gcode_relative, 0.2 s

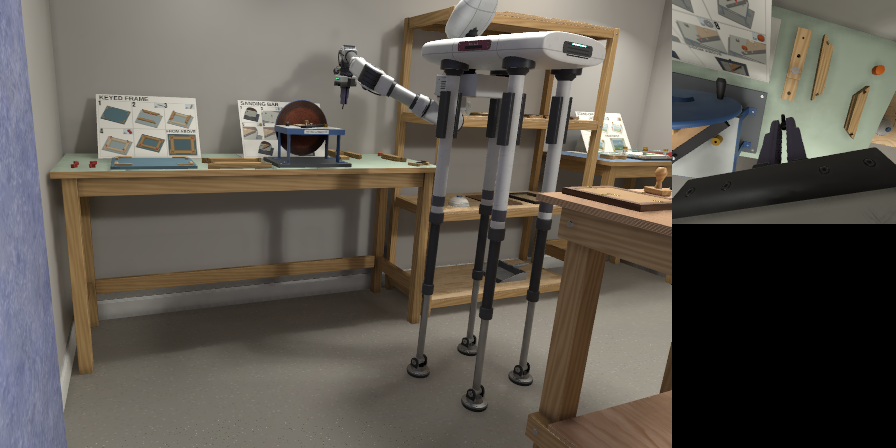R 795 112 1101, 12 -4 -99, 19 -98 6, 8. Base. Camera -1113 1621 1111, 76 -60 -25, -61 -79 5

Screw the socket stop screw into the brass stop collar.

G91 G1 X-12.5 Y15.4 Z10.0 A-2.2 B1.1 C15.7 S0.0
